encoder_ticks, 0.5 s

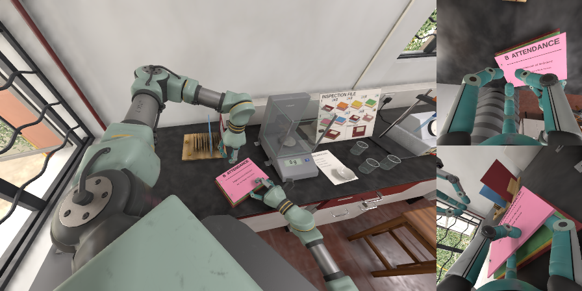R joints 30 11 -62 80 -72 24 -96, 471 183 939, 25 96 -10, 7 -13 -99, 57, tips 0 15 130, 37 30 147, -38 30 147. L joints 100 55 -111 114 -117 98 21, 421 303 1041, -10 5 -99, 99 -10 -11, 24, tips 0 20 146, 17 -10 147, -17 -10 147. Torso joints 489. Base. Head 43 45. Camera 86 58 1527, 51 48 -71, 68 -73 0
2393,2177,1346,2959,1227,2318,958,57,0,15,130,37,30,147,-38,30,147,3184,2678,790,3343,722,3166,2283,24,0,20,146,17,-10,147,-17,-10,147,489,0,0,2048,2537,2561

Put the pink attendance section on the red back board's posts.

2389,2174,1352,2954,1230,2324,947,42,0,28,113,33,18,147,-33,16,146,3201,2704,808,3247,689,3222,2574,24,0,19,146,17,-10,147,-16,-9,147,491,0,0,2048,2537,2561
